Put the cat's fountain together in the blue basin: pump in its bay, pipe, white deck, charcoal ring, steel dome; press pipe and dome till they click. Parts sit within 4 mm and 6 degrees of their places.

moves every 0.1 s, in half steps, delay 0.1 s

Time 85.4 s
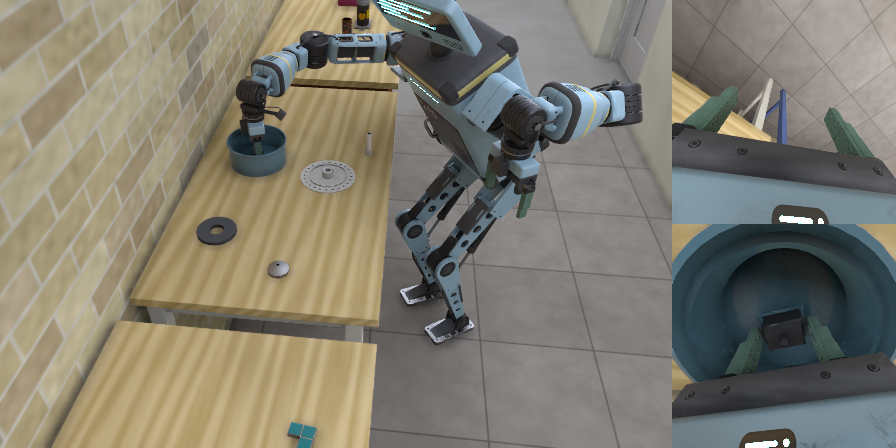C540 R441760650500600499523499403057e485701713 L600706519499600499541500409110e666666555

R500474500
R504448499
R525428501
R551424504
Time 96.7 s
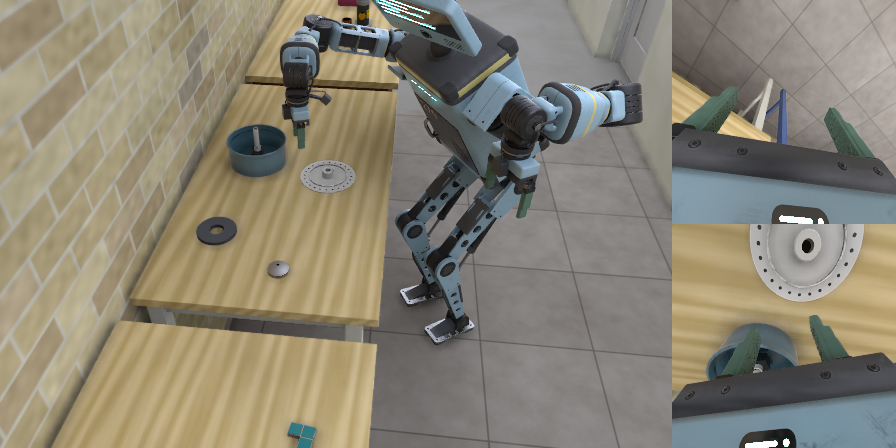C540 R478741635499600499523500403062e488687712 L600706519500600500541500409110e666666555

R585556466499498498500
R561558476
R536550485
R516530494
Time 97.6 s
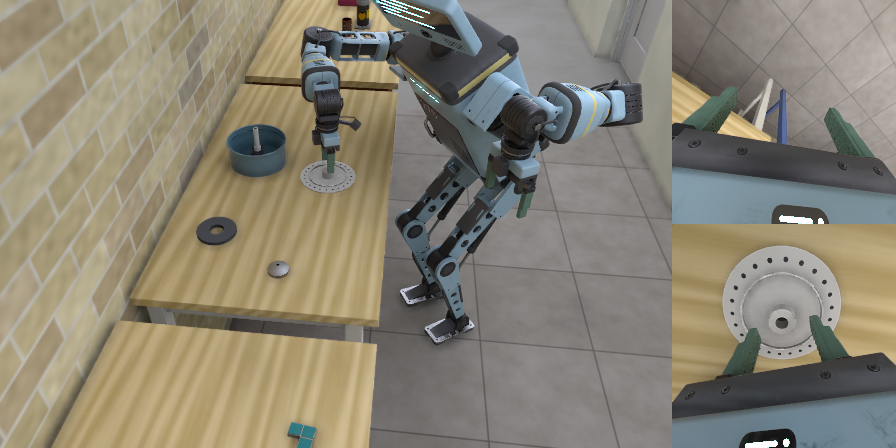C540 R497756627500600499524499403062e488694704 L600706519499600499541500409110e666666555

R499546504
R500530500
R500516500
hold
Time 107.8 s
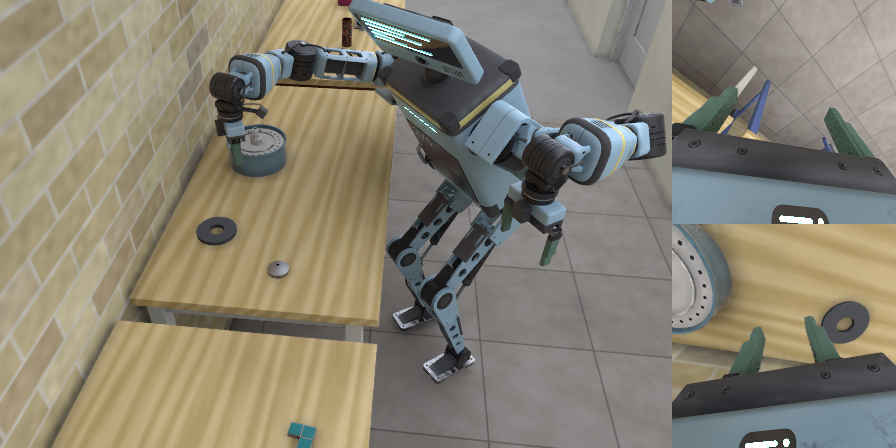C540 R433731593500600499532499405051e475688657 L602706475499600499548500412110e665666517

B530538513
B529536512
B527534511
B525531511
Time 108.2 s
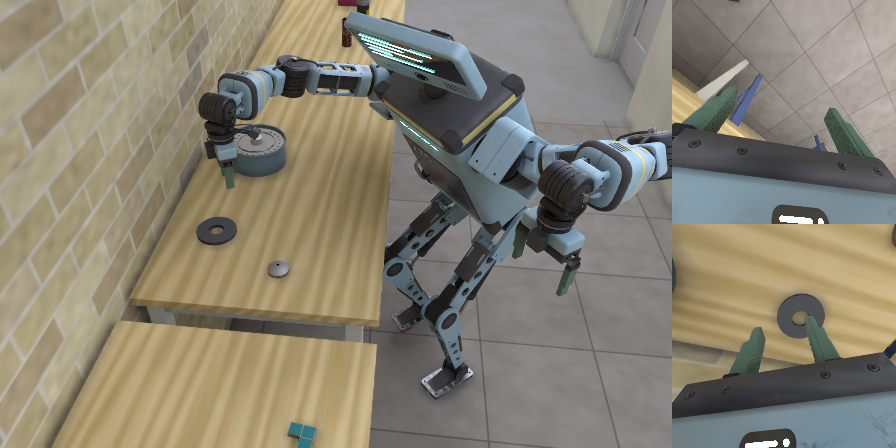C540 R431731570500600499535499406051e471688639 L604706458499600500551500414110e666666504

B523528510
B520524508
B517520507
B513516506
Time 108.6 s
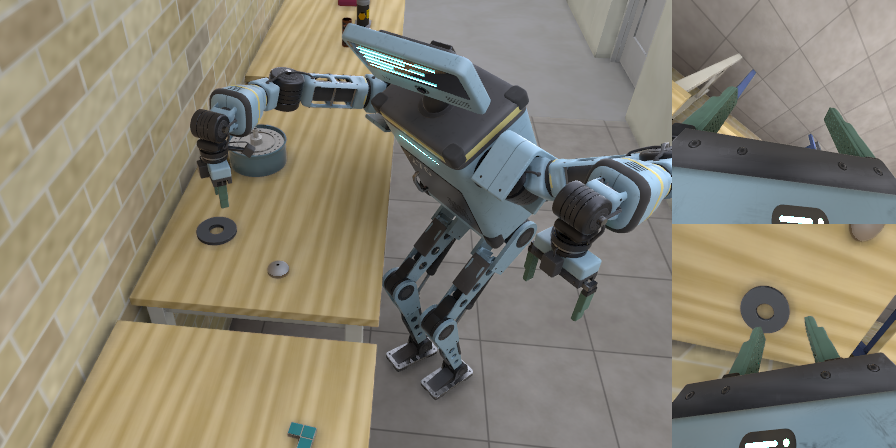C540 R430731549500600499538499408051e468688616 L606706442500600500553500415110e667666488

B510512504
B506507502
hold
hold
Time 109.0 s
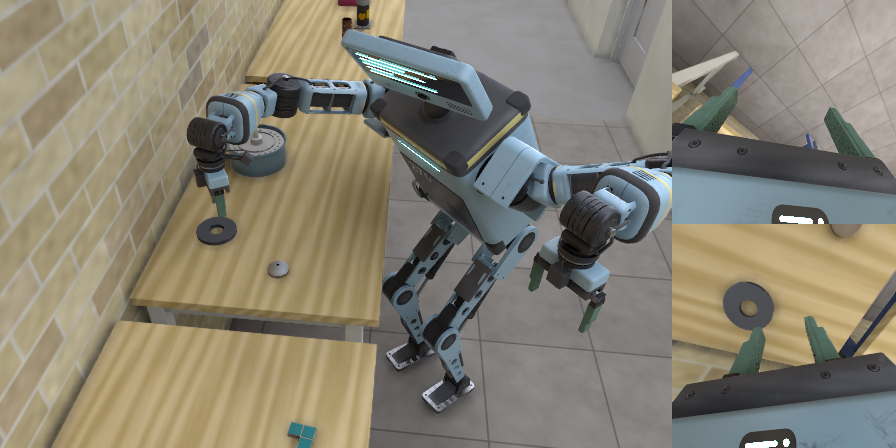C540 R430731543500600499539499408051e467688611 L607706438500600500554500416110e667666484

hold
hold
hold
R490514512500506500540
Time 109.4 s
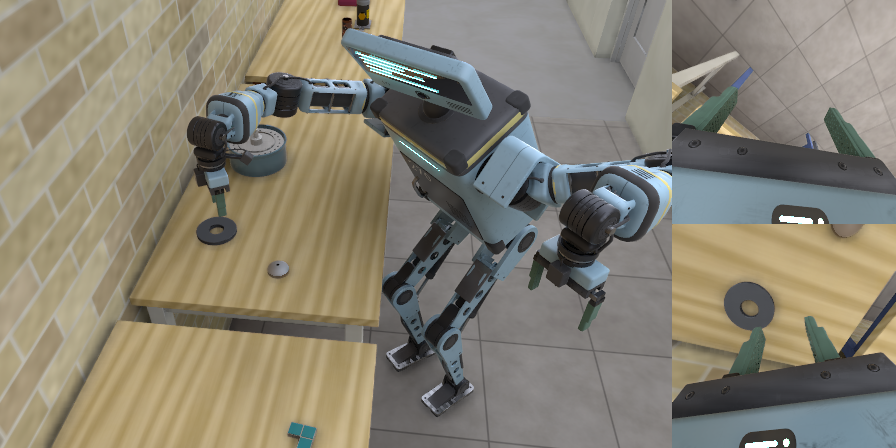C540 R430731544500600499539499408051e467688611 L607706438500600499554500416110e667666484

R480528525500512500540
R465546540500518500540
R459556546500522500535
R456562552500524500500
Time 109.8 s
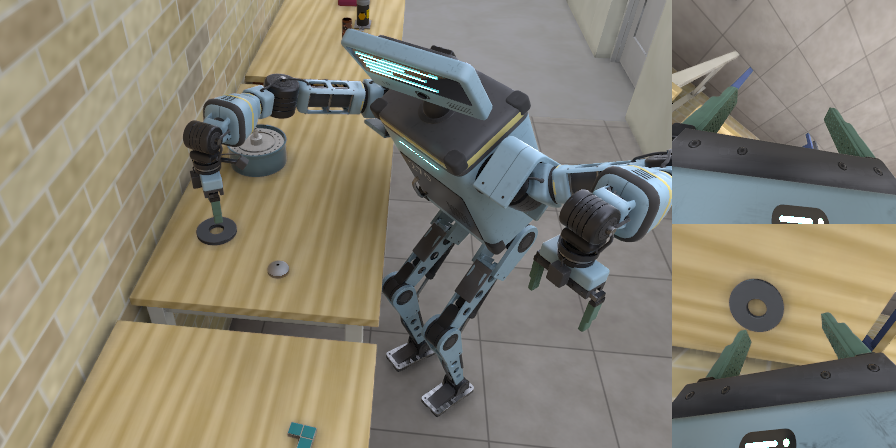C540 R424738550500600499529499404097e465690615 L607706438500600499554500416110e667666484

R456564552500524500500
R459566548500524500500
R464566544500522500500
R476554531500518500500
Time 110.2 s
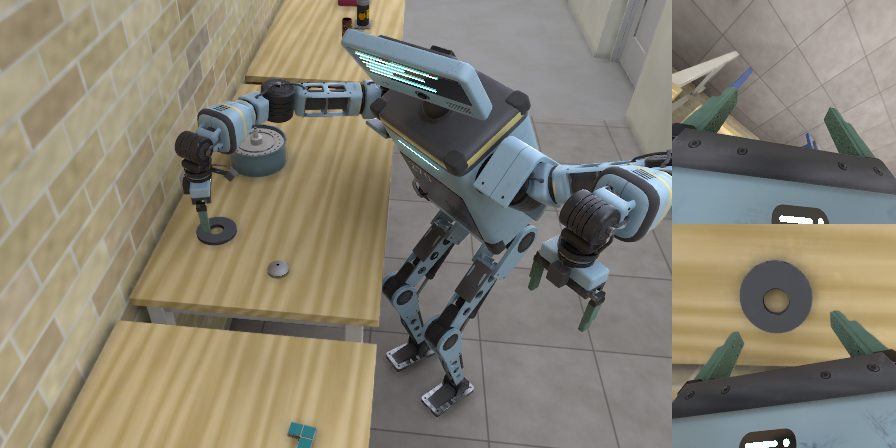C540 R415752560500600499512499401110e463698621 L607706438500600499554500416110e667666484

R487540517500512500500
R494522505500506500500
R498508501
hold
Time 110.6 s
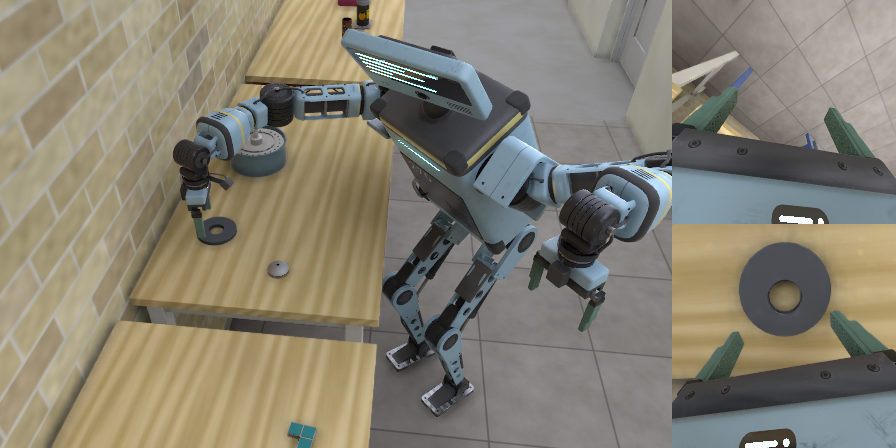C540 R413759563500600499504499400110e462702623 L607706438500600499554500416110e667666484

hold
R498514491
R496528484
R500530487
R506520495
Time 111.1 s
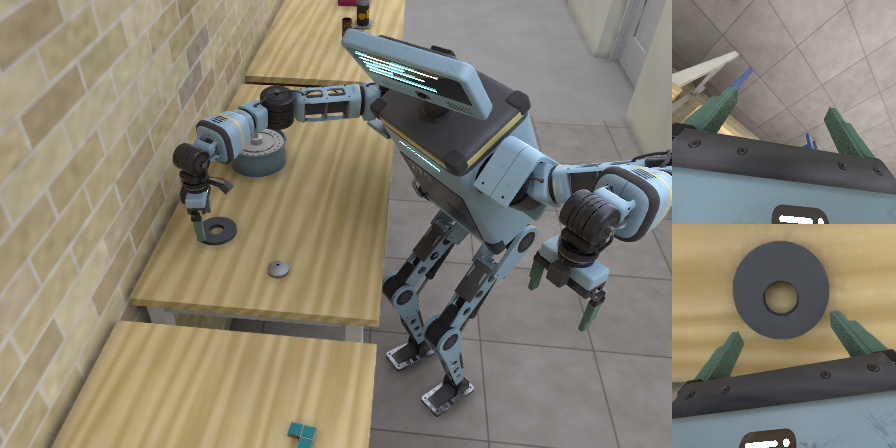C540 R412763561501600499504499400110e462705620 L607706438500600499554500416110e667666484

R513512500
R516506501
R512502501
hold
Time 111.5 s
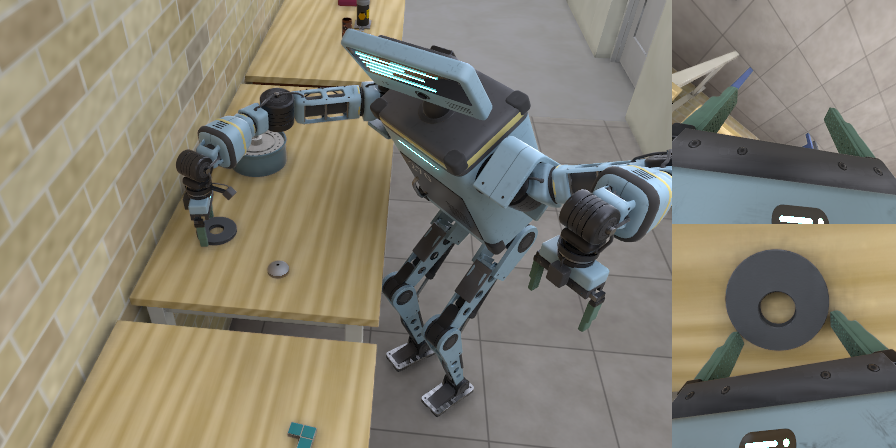C540 R415765561500600499504499400110e462705623 L607706438500600499554500416110e667666484

hold
R500498500502500501495
hold
R500500500500500500500
